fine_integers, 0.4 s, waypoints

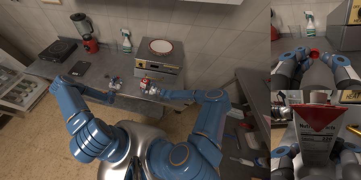R 513 43 43, 30 93 -20, 95 -31 0, 50, tips 0 -38 116, 16 34 117, -15 35 117. L 512 300 70, 100 0 -1, 0 -100 1, 15, tips 0 19 116, 15 -21 117, -15 -17 118. Camera 47 17 729, 51 13 -85, 25 -97 0
51319,4285,4296,-16077,-11712,-13072,4980,0,-3788,11560,1553,3437,11663,-1498,3468,11663,51180,29999,7044,22277,188,22043,1485,0,1864,11593,1528,-2078,11741,-1518,-1683,11783

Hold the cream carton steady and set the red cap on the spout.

51330,4286,4262,-16077,-11714,-13071,3486,0,-2864,11394,1461,2817,11528,-1542,2759,11466,51010,30081,5444,22236,37,22215,18,0,1512,11376,1243,-1656,11618,-1314,-1460,11688
